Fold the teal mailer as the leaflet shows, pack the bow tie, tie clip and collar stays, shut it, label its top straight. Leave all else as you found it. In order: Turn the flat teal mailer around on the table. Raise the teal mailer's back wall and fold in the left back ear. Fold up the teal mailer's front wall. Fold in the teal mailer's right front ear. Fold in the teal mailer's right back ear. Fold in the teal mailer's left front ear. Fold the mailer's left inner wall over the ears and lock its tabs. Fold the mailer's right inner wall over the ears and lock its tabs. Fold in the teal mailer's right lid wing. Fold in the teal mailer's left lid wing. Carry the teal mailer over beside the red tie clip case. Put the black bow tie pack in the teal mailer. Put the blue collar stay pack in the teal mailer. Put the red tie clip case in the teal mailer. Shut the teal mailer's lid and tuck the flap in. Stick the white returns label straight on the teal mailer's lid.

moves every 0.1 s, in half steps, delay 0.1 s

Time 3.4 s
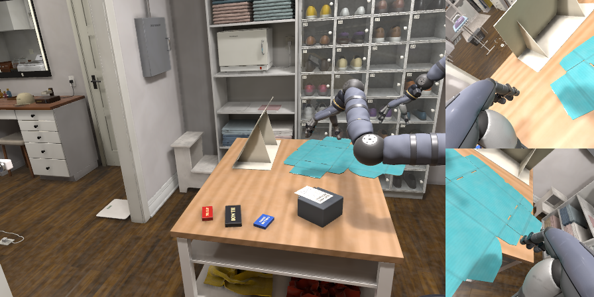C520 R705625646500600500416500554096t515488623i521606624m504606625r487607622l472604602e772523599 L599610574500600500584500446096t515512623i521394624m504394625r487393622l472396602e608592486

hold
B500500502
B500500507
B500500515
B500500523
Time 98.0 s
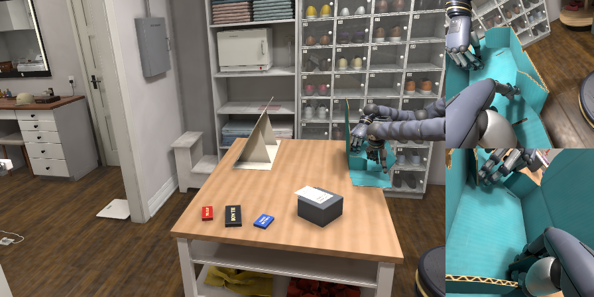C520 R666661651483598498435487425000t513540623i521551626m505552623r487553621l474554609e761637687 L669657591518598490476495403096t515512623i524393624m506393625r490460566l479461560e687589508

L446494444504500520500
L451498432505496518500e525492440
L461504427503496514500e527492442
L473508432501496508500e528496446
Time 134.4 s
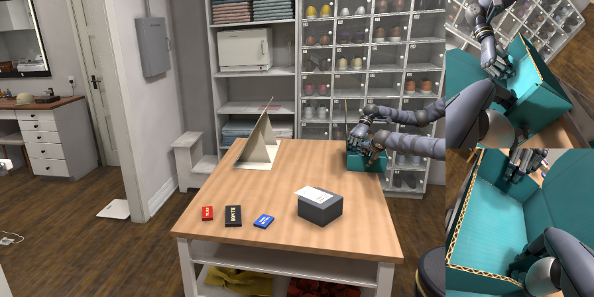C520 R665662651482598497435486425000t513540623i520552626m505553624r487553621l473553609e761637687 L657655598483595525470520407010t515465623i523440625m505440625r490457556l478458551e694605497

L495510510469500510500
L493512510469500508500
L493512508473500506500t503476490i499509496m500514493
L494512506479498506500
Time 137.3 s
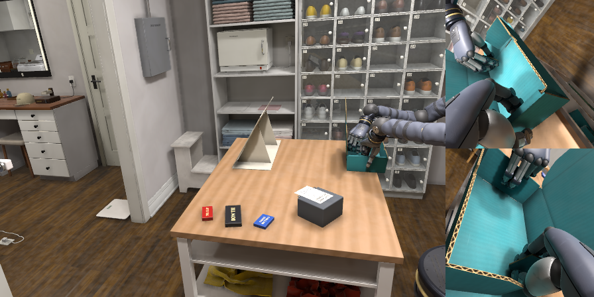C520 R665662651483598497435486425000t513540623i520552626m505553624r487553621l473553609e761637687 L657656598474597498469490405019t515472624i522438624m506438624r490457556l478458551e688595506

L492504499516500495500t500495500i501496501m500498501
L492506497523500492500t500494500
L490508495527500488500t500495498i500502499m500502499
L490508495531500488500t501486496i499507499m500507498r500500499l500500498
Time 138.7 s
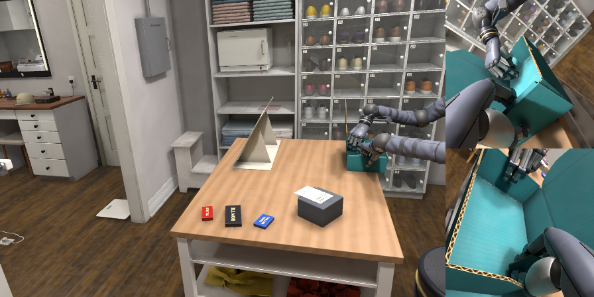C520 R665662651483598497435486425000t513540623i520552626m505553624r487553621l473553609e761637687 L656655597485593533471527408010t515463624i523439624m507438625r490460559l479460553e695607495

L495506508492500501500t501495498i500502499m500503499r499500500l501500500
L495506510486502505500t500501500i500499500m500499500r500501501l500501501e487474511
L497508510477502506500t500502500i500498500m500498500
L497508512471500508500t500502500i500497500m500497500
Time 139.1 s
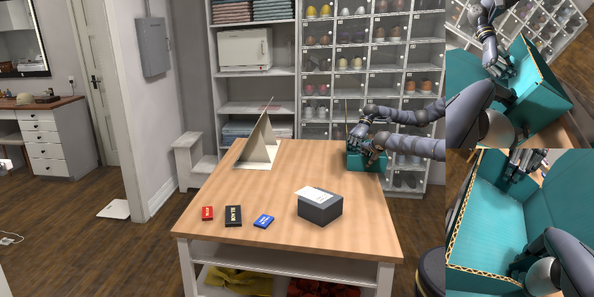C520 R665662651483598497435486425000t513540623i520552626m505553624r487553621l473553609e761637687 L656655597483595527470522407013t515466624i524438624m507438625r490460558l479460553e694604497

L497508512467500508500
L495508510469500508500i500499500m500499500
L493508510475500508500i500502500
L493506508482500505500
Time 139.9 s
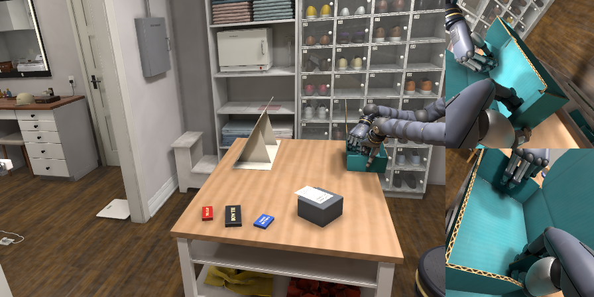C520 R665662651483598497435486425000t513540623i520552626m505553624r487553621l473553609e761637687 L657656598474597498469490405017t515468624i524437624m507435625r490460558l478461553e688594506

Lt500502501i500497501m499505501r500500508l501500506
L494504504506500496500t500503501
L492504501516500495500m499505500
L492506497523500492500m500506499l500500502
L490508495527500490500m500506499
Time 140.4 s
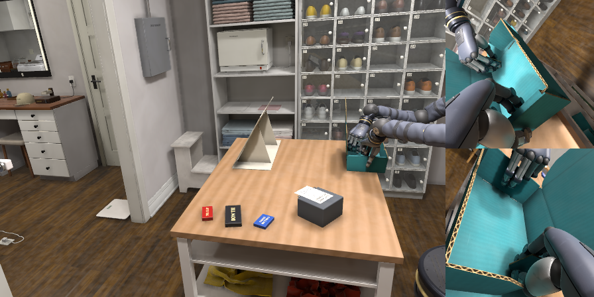C520 R665662651482598497435486425000t513540623i520552626m505553624r487553621l473553609e761637687 L657655598476597504469496405019t515470624i524434625m506439626r490460565l479461559e689596504

L490508493531500488500t500499500i500501500m500501500
L490510493531498488500t501487497i499506499m499505497r500500499l500500499
L490510495525498490500t503477492i498511497m499511494r500500497l500500497e518528477
L490508497517500493500t503471488i498514495m499515491l501500497
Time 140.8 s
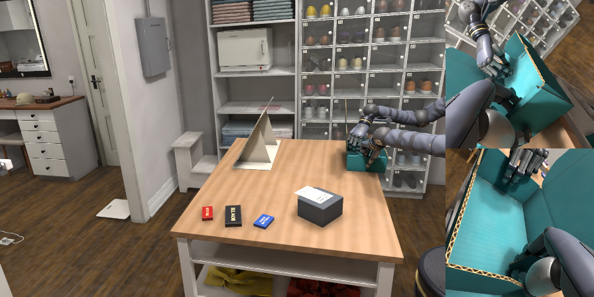C520 R665662651482598497435486425000t513540623i520552626m505553624r487553621l473553609e761637687 L657655598482595525470519407016t515469624i524436625m506441626r490460566l479461559e693603497

L490506501510500495500t503475489i499510496m499517491r500500497
L492506501t503475490i499510496m499518491r500500497l501499498
Ll501500498
Lr500500497l500500498
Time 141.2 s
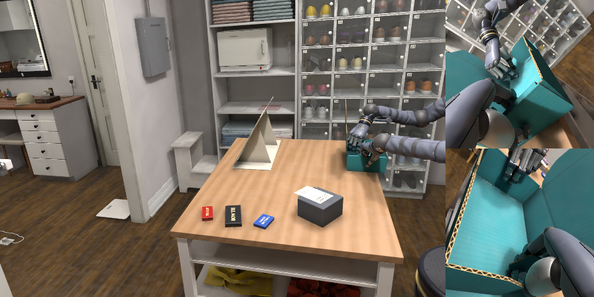C520 R665662651483598497435486425000t513540623i520552626m505553624r487553621l473553609e761637687 L657655597485593533470528409010t515465623i523440624m506440626r490460562l479461556e695606495

Lr500500497l500500498
Lt502484494i499506498m498515493l500500498
L494506504498500500500t501489497i499504499m499510496
L494506506492500501500t500497499i500501500m500503499r500500501l500500501
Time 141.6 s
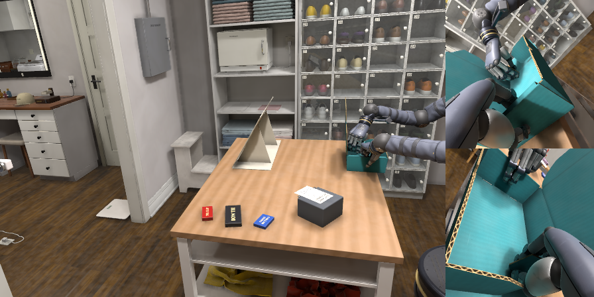C520 R665662651483598497435486425000t513540623i520552626m505553624r487553621l473553609e761637687 L657655597485593533471528409011t515465623i523440624m507440626r491460559l479460553e695606495

L493506508484500505500t500501500i500499500m501499500
L495508508475500506500t500502500i500498500m500498500
L495508510471500508500t500503500i500497500m500497500
L495508512469500508500
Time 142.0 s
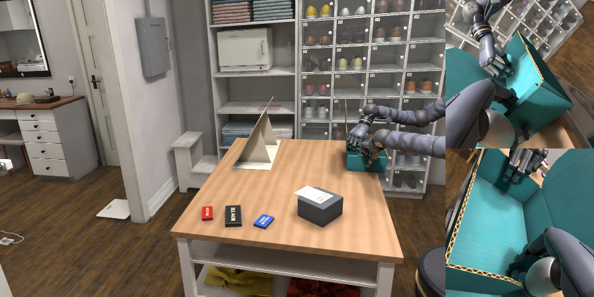C520 R665662651482598497435486425000t513540623i520552626m505553624r487553621l473553609e761637687 L657655598482596523470516406015t515467624i523438625m507438627r491460560l479460554e693602498

L495508510469500508500
L495508510473500506500i500501500m500498499r500500501l501500501e484466529
L495506508482500505500t500501500m500497499r500500502
L494506506490500503500i500501500l500500502
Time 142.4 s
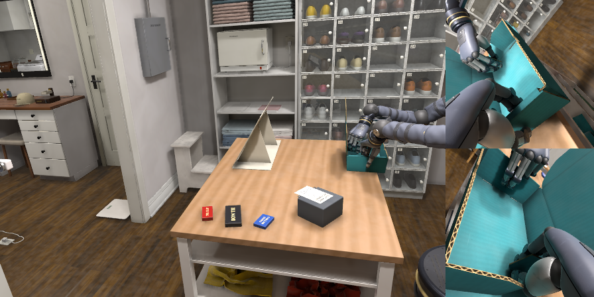C520 R665662651483598497435486425000t513540623i520552626m505553624r487553621l473553609e761637687 L657656598476597502470494405019t515469623i523436625m507436626r491460560l479460554e689595504

Lr500500502
Lr500500502l500500502
Lr500500503
L494506504502500498500t500498501i501503501m499506500r499500505l500501503
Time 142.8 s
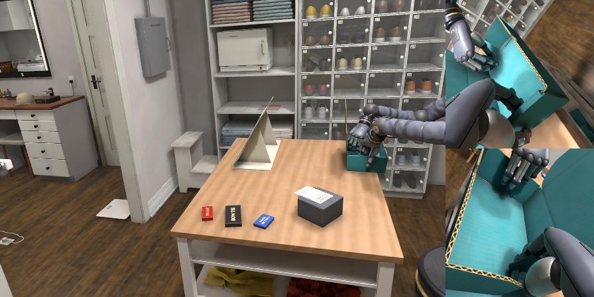C520 R665662651483598497435486425000t513540623i520552626m505553624r487553621l473553609e761637687 L657656598474596498470490405020t515470623i523437625m507433626r491460562l479460557e688593506

L494506502508500497500r499500504
L492506499515500493500t500497501i500504501m499506500
L492508497523500490500t500495500i500500499m500506499
L490508495527500488500t501500500m500506500
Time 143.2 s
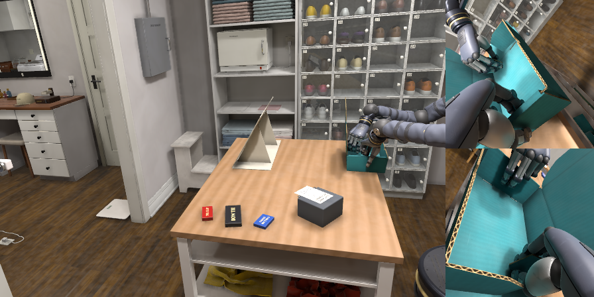C520 R665662651482598497435486425000t513540623i520552626m505553624r487553621l473553609e761637687 L657655598476597506469498405015t515469625i524439626m506439626r490460565l478461559e689595504

L490508495529500488500t500498499i500502499m500501499
L490508495531500488500t502486496i499508499m499506497r500500499l501499499
L490510495527500490500t503475491i498513497m499511494r500500497l501499497
L490508497519500493500t504469487i497516494m499515492
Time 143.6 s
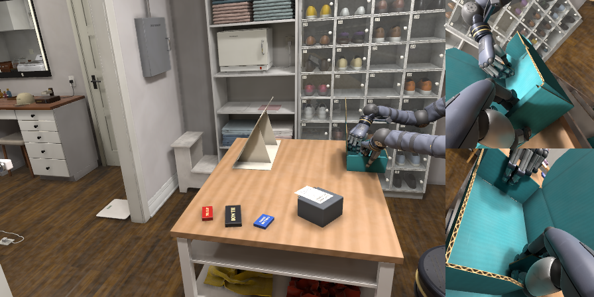C520 R665662651482598497435486425000t513540623i520552626m505553624r487553621l473553609e761637687 L657655598483595527470521407012t514467624i524440626m506440626r490460565l479461559e693603497

Lt504471488r500500497
L492506503504498498500t504476491i497514495m499514493r500500497l501500498
L492506503t503480492i498513495m499513493l501500498
L492506503500500498500r500500497l500500498
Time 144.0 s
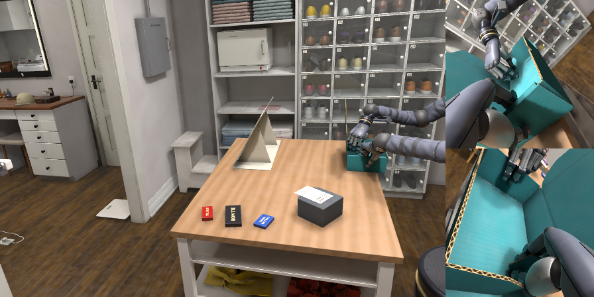C520 R665662651482598497435486425000t513540623i520552626m505553624r487553621l473553609e761637687 L657655597485593533471528408010t514466624i524441626m506440626r490460561l479460556e695606495

Lt504477491i498514495m500514493r500499497l500500498
Lt504474489i497516494m500515492l500500498
L492506503498500500500t503483495i498510497m500510496r500500499
L494506504492500501500t500495499i499503499m499503499r500501501l500500501
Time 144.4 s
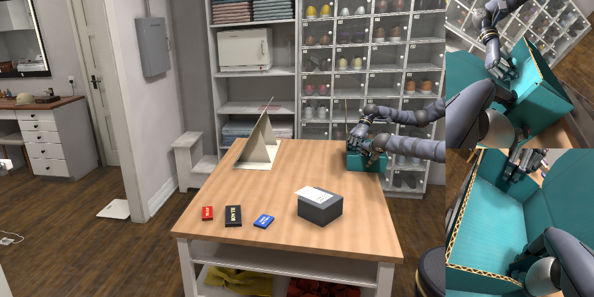C520 R665662651482598497435486425000t513540623i520552626m505553624r487553621l473553609e761637687 L657655597485593533471527408010t515466624i525441626m507440626r490459558l479460553e695606495

L496508506484500505500t499501500i500499500m499499500e487472509
L495508508475500506500t499502500i500498500m499498500e481460519
L495510510471500508500t500503500i500497500m499497500
L495510510469500508500t500504500i500496500m499496500
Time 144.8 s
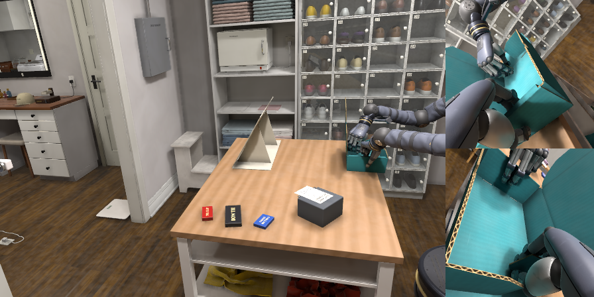C520 R665662651482598497435486425000t513540623i520552626m505553624r487553621l473553609e761637687 L657655598481596520470513406015t514468624i525438626m506438626r490460560l478460554e692601498

L495508510469500508500i500497499
L495508510473500508500
L495506508482500505500
L494504506490500501500i500499500r500500502l501500501
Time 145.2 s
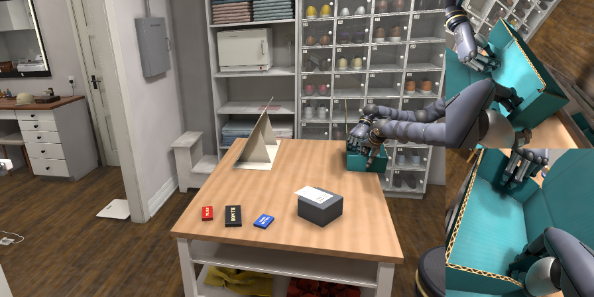C520 R665662651483598497435486425000t513540623i520552626m505553624r487553621l473553609e761637687 L657656598475597500470492405022t514471624i525435625m505434626r490460559l478460554e689594504

Li499499500m501500499l500500502
Lt501500500r500500502
Lr500500502l500500502
L494506504502500498500t501495500i500504500m500505500r500500505l501501504
L494506502508500497500t500496500m500505500
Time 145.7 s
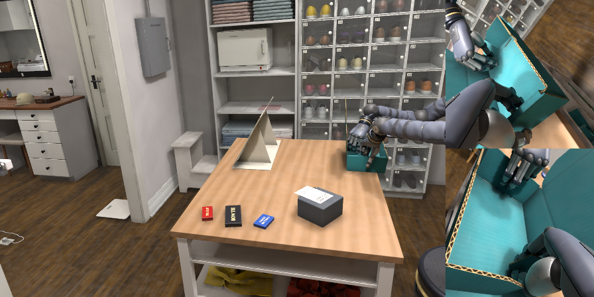C520 R665662651483598497435486425000t513540623i520552626m505553624r487553621l473553609e761637687 L657656598474597497470489405022t515471624i524434625m506435625r490460562l478460556e688593506

L492506499514500495500t500496500i500504500m500505500
L492508497523500492500t500501500i500504500m500505500
L490508495529500488500i500505500m500505500
L490508495531500488500m500501500
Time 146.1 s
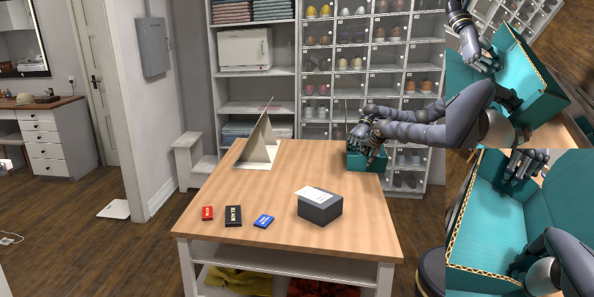C520 R665662651482598497435486425000t513540623i520552626m505553624r487553621l473553609e761637687 L657655598477597508470501405015t515469625i524439625m506440626r490460565l479461560e690596502

L490508495529500488500t500499500i499500500m500502499
L490508495525500490500t501487497i498505498m500507497r500500499l500499498e515528481
L490508497519500493500t502476492i498511496m499513494r500500497l501500497
L490508499510498495500t503471488i498515494m499516492
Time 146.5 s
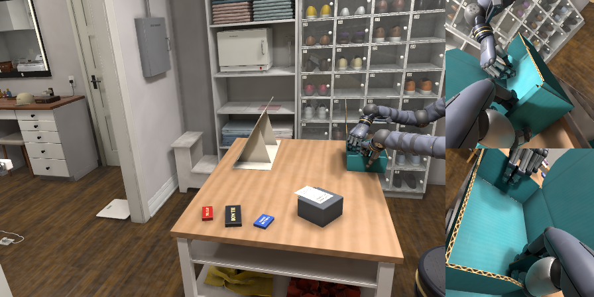C520 R665662651482598497435486425000t513540623i520552626m505553624r487553621l473553609e761637687 L657655598484595528470523407014t515469624i524440626m506440626r490460566l479461560e694603496

Lm499516491r500500497l501500497
Lt503476491i497514495m499516492r500500497
L492506503500500500500t503479492i497512495l500500497
Lt503481493i497511496m498514493r500500497l500500498
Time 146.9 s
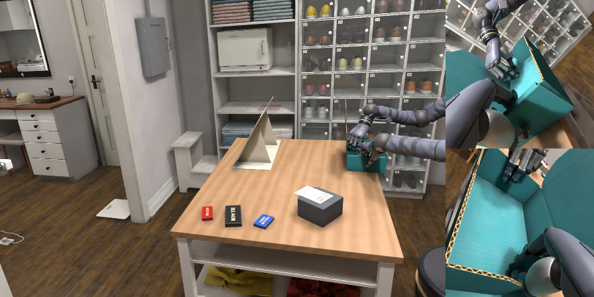C520 R665662651482598497435486425000t513540623i520552626m505553624r487553621l473553609e761637687 L657655598485593533471528408010t515466624i524441625m507441626r490460561l479461555e695605495

L492506501t503477491i497513495m499515492l500499498
Lt504473489i497515494m499518491r500499497l500499498
L490506499502500498500
L488506495504500496500l500499498
L489506491506500496500r499499499
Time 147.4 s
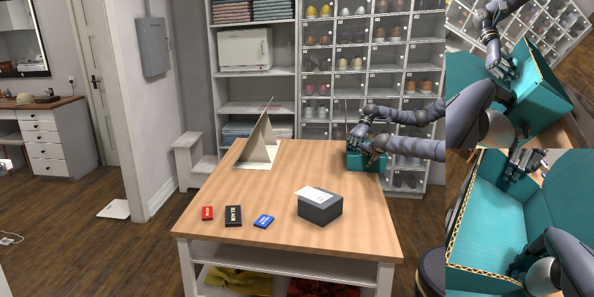C520 R665662651482598497435486425000t513540623i520552626m505553624r487553621l473553609e761637687 L656655597486593534471529409010t515465624i523441625m508440626r490459558l479460552e695605495

L487504487508500497500
L485504483510500497500
L483504481510500497500t503477490i497518493m496521489r500499499l500499499
L483502481508500497500
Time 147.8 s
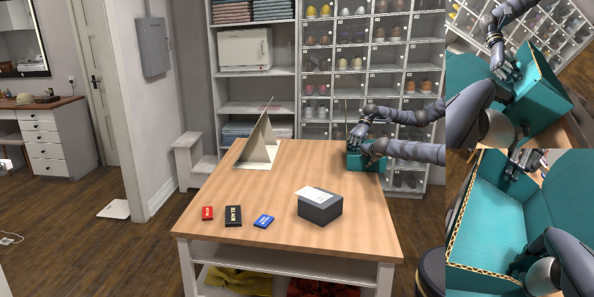C520 R665662651482598497435486425000t513541623i520552626m505553624r487553621l473553609e761637687 L656655597488591541470536411010t515462623i524438626m509438627r490459557l478459551e696608494

L483502481t503477489i497518493m495520490r500499499
R500548506 L486502479502498498500
hold
Lr500499500
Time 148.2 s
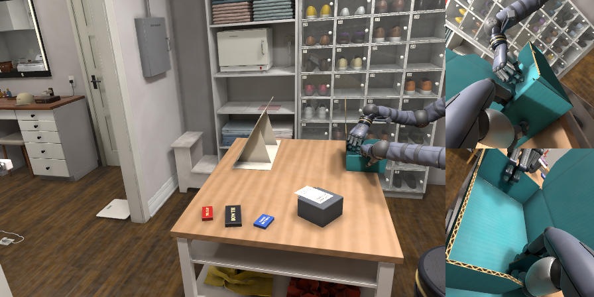C520 R665662651482598496435486425000t513541623i521553626m505553624r487553621l474553609e761637687 L656656596489589544471539413010t514460622i524436627m505435628r490458556l478458551e698610493

Lt504479490
L485500485498498500500t503485494i499514495m501516493
L487500491496498502500t501496498i500504499m501505498r500501500
R502548506 L488502499494498506500t500501500i500499500m500499500
L491502509489498507500t500503500i499499500m499499500
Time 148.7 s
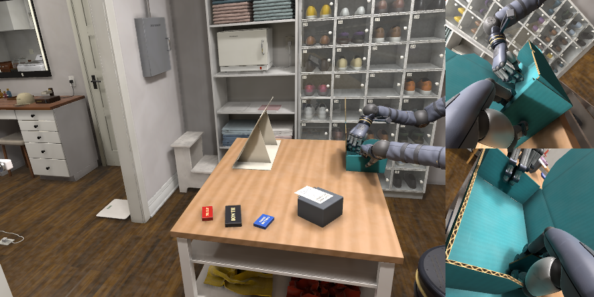C520 R665662651482598497435486425000t513541623i521552626m505553624r487553621l474553609e761637687 L655656596488590542470538412011t514460622i524434627m506434629r490458556l478458551e698610493

L495504516487498509500t500504500i499498499m499498499
R500548506499500492500 L497508518483498515500t500506500i499497499m499497499
R502548506 L499510516476500520500t500508501i500499499m500499498r500501502l500501503
L499510514474500524500t500509502i500501499m501501498r500501506e481452511
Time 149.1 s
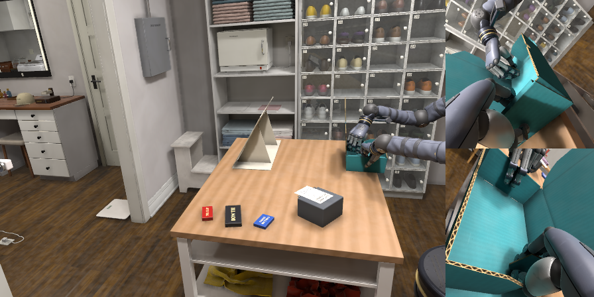C520 R665662651483598497435486425000t513541623i520552626m505553624r488553621l473553609e761637687 L655656597478592532469525408019t514465622i523432626m505431628r490458556l478458550e696606494

L499512512474498524500t501507502i501503499m501503498r500501506l501502506
L499512510474498524500t501503502m501503499r500501506l501501503
L499512508474500522500r500500505
L498514506477500518500t500499500r500500506l500500502
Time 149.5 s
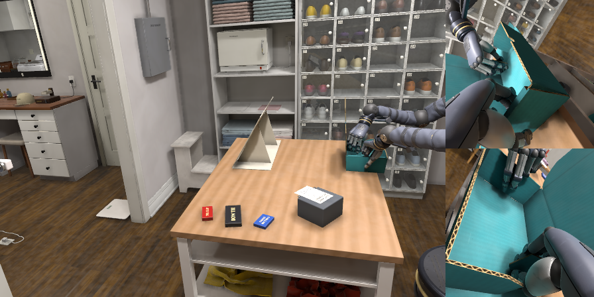C520 R665662651482598497435486425000t513541623i520552626m505553624r488553621l473553609e761637687 L656656598460591515467501406024t515473624i524434625m506434626r490460561l479460556e692596497

L496514506483498515500r500500507
R502548506 L496512504489498507500r500500508
Lr499499508l500500502
Lr499499506
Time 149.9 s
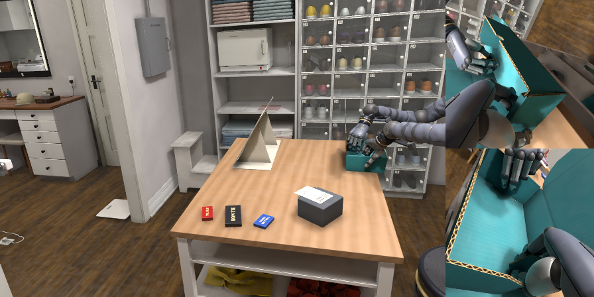C520 R665662651482598497435486425000t513541623i520553626m505553624r488553621l473553609e761637687 L656657598452587505468488406023t515472624i524434625m506434626r490460567l478460558e690593501

hold
Lt500496500i500504500m500505500r500501498l501501501
Lr501501495
Lt500496500i500504500m500506500
